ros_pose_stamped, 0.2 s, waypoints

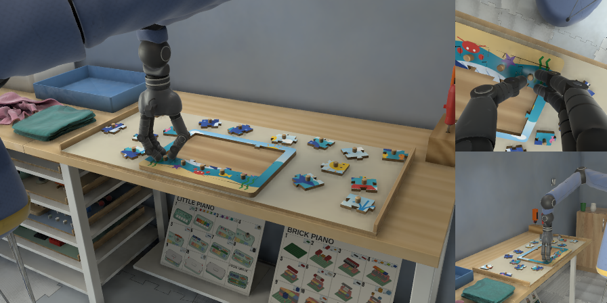R 593 -21 44, 0 0 -100, -43 90 0, 12, tips 0 -19 176, 15 16 178, -15 15 178. Camera -133 -891 570, 67 60 -43, 65 -76 -4
pose: {position: {x: 0.5929, y: -0.0214, z: 0.0441}, orientation: {x: 0.219, y: -0.976, z: 0.000, w: 0.000}}
gripper: {position: 0.0123}
thumb: {thumb_x: 0.0000, thumb_y: -0.0193, thumb_z: 0.1762}
index: {index_x: 0.0152, index_y: 0.0156, index_z: 0.1780}
middle: {middle_x: -0.0152, middle_y: 0.0153, middle_z: 0.1779}

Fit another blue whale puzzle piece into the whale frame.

pose: {position: {x: 0.5929, y: -0.0214, z: 0.0439}, orientation: {x: 0.219, y: -0.976, z: 0.000, w: 0.000}}
gripper: {position: 0.0124}
thumb: {thumb_x: 0.0000, thumb_y: -0.0182, thumb_z: 0.1762}
index: {index_x: 0.0152, index_y: 0.0164, index_z: 0.1780}
middle: {middle_x: -0.0152, middle_y: 0.0169, middle_z: 0.1783}
